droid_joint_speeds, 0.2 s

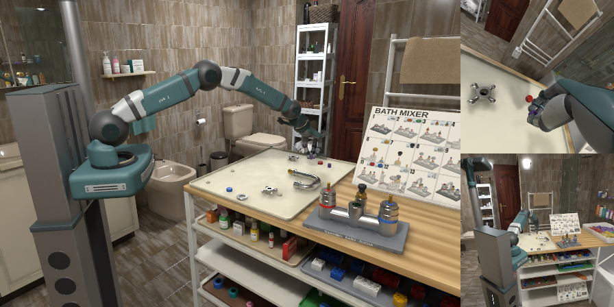R joints -19 61 59 23 0, 768 263 938, 1 0 -100, 94 33 1, 4, tips 15 37 124, 24 54 125, 6 57 125. Torso joints 671. Base. Camera 358 -923 1359, 6 95 -31, 100 -8 -4

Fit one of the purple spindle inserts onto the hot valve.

[0.28, -0.49, 0.75, -0.25, 0.03, 1.00, 0.000, 0.000, 0.000, 0.000, 0.000, 0.000, 0.000, 0.000, 0.000, 0.000, 0.000, 0.000, 0.00]
